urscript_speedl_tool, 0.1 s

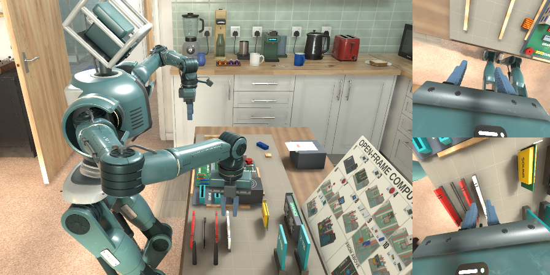R 64 589 773, 0 100 1, 100 0 -9, 20. L -69 519 1349, 1 100 0, -2 0 -100, 62. Base. Camera 683, 0 42 91, 100 0 0

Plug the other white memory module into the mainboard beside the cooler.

speedl(in_tool([-0.024, -0.003, 0.060, 0.02, 0.01, -0.17]), a=5) # right
rq_move(208) # right
speedl(in_tool([0.000, 0.000, 0.000, 0.00, 0.00, 0.00]), a=5) # left
rq_move(111) # left
set_base([0.000, 0.000, 0.00])
